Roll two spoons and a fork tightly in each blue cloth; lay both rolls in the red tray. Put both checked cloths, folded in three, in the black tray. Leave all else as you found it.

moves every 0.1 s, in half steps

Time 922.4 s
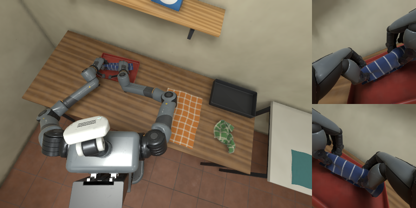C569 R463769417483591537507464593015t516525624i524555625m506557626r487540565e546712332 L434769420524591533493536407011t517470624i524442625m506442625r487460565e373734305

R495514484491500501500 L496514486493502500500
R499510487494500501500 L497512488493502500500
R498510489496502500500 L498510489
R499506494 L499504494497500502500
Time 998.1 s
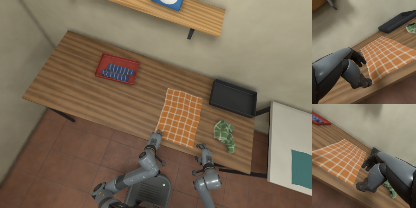C569 R596748260492597521528482594050t517514624i527581625m506580625r487541567e622753155 L534748279518598513472517406050t517487624i527420625m506419625r487460567e456753204

hold
hold
hold
hold
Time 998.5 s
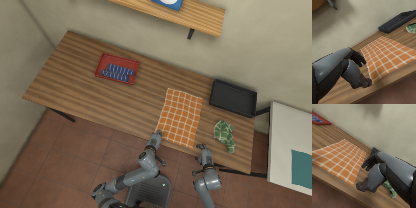C569 R596748260492597521528482594050t517514624i527581625m506580625r487541567e622753155 L534748278518598513472517405050t517487624i527420625m506419625r487460567e456753204

hold
hold
R499508506497500499500t500504500i500495500m500496500 L504508502498500501500t500495500i500504500m500504500
R494518513494500499500t500505500m500495500 L508518509495500503500i500505500m500505500
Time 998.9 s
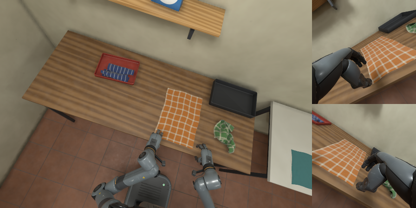C569 R596748260492597521528482594050t517514624i527580625m506580625r487541567e622753156 L534748278518598513472517405050t517486624i527420625m506420625r487460567e456753204

R491530520490500499500t500501500i500499500m500499500 L512530516493500507500t500499500i500501500m500502500
R488538526487500498500t500504500i500498500m500498500r500500499 L514538519489500509500t500496500i500502500m500502500r500500499
R487542529486502500500t500501500r500499500 L516542518489500509500t500499500r500500501
R489542528486502500500t500504500i500497500m500498500r500500499 L516542518489500509500t500497500m500502500r500500499
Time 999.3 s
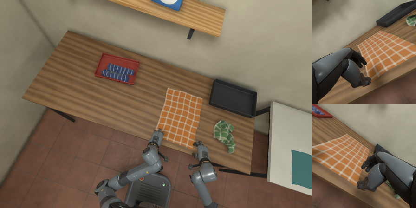C569 R594756265493599511528491596041t517518624i526576625m506576625r487540566e621753162 L537756282512599505472508404041t517482624i526424625m506424624r487460566e459753209

R488542526487500498500t500500499i500499500r500500501 L516542518489500509500t499500500r500500501
R488542526487500498500 L516542518489500509500t499500500
R489542528486500497500t500499500 L516542518489500509500t500501500
R489542528485500498500 L514542519489500509500
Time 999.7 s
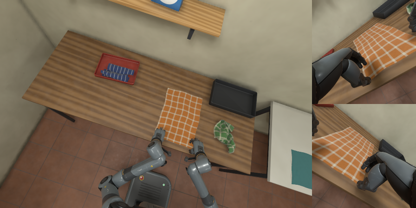C569 R592764270494600502528499596040t517519623i526575625m506575625r487540567e619754170 L539764285506600498471500404040t516481624i526425625m506425624r487460567e464753214

R490544525487500498500 L513544518491500508500
R491544520489500497500 L511544514493500507500
R496540512492500498500 L508540509494502506500
R500534507494500499500 L503532505498502504500
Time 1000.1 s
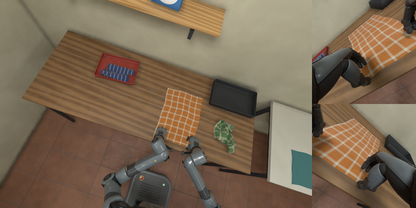C569 R590775275496600492528509595040t517519624i526575625m506575625r487540567e617754176 L542775288499600491471491405040t517482624i526425625m506425624r487460567e467753217

R500526504496500498500 L502524503499500503500
R499518503 L501518502499500503500
R501514502 L501514502
R500516500 L498516501
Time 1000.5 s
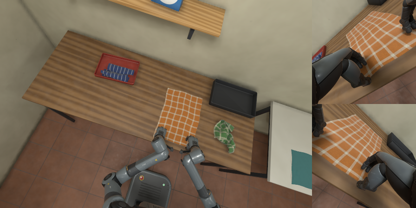C569 R590779275497599490528511595040t517519624i526575625m506575625r487540567e616754176 L542779289497599490471490405040t517482624i526425625m506425624r487460567e468753217

R500514500 L499514498
R500510500 L500510500
R500508500 L500506500
R500506500 L500506500
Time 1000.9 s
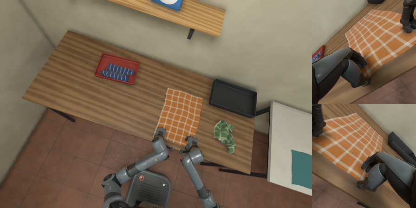C569 R590782275497599490528510595040t517519624i526575625m506575625r487540567e616754175 L542782289497599490471490405040t517482624i526425625m506425624r487460567e467754216

hold
hold
hold
R499504494i500501500 L500502496
R497502488 L496502490
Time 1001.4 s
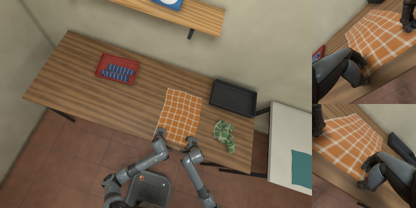C569 R590782275497600491529510595040t517519624i526575625m506575625r487540567e616754175 L542782289497599490471490405040t517482624i526425625m506425624r487460567e467754216

R496502482 L495502484
R495502477 L494502478
R494502475 L495502477
R494502475 L494502478
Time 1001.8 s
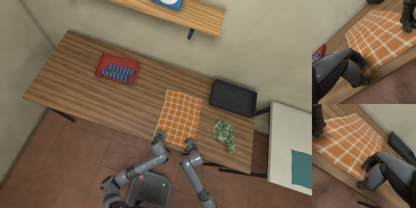C569 R589782271497600491528510595040t517519624i526576625m506575625r487540567e616755171 L541782285497600490471490405040t517482624i526425625m506425624r487460567e465754213

R494504475e506500482 L494502478
R492504476i500499500 L494502478
R491504475 L494502478
R493502474 L494502478e488498489
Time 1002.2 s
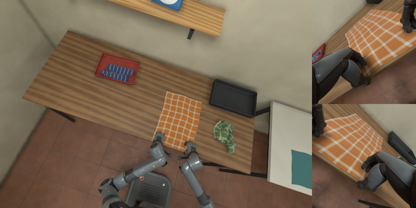C569 R587782266497600491528510595040t517519624i526576625m506575625r487540567e617755167 L540782280497600490471490405040t517482624i526425625m506425624r487460567e463754209

R494504475 L494502475e488498489
R495504477i500498500 L494502478e489498486
R495504477 L495502480
R496504482 L497502483m500499500
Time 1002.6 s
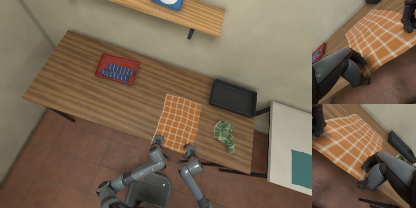C569 R586782261497600491528510595040t517519624i526575625m506575625r487540567e617755163 L538782275497600490471490405040t517482624i526425625m506425624r487460567e461754206

R496504486 L497502488
R496504490 L499502494
hold
L499502498
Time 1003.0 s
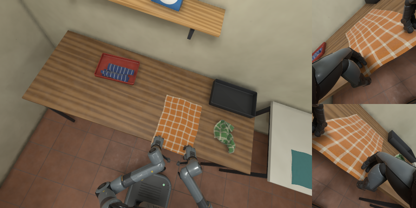C569 R585782259497600491528510595040t517519624i526575625m506575625r487540567e617755161 L538782274497600490471490405041t517482624i526425625m506424624r487460567e460754205

Lm500501500
L500502500
Lm500500501
R502500499t500494500i501506500m500506500 L500498500t500506500i501494501m500494501
